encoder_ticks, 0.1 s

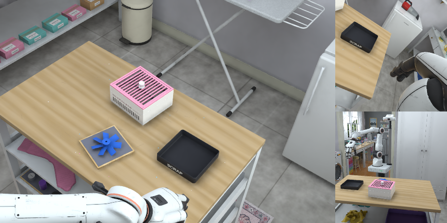R joints 31 -15 118 10 55 -58, 492 -171 222, 0 0 -100, 100 0 0, 136, tips 21 -16 175, 34 148 177, 9 149 178, -14 57 94, -30 55 85. Torso joints 450. Base. Camera 47 -610 1318, 50 49 -71, 73 -68 6
2400,1881,3386,2165,2672,1391,136,21,-16,175,34,148,177,9,149,178,-14,57,94,-30,55,85,450,0,0,2048

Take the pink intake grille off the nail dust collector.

2408,1879,3388,2170,2676,1380,136,21,-15,175,34,148,177,8,149,178,-14,57,94,-30,55,85,450,23,39,2047
